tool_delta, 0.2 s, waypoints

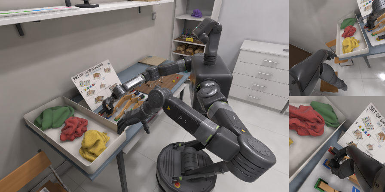R -257 737 876, 0 100 0, -87 0 49, 21, tips 15 27 124, 24 64 125, 7 62 125, -10 43 56, -22 42 51. L -43 512 482, 0 100 0, 99 0 -17, 96, tips 15 12 123, 21 -106 124, 4 -106 125, -13 -107 122, -28 -104 102. Base. Camera 806, 0 57 82, 100 0 0

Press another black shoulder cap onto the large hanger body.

R499503506500499492486t502518495i499492498m499492497r500500500l500500500 L500500500500500500500 B500500500
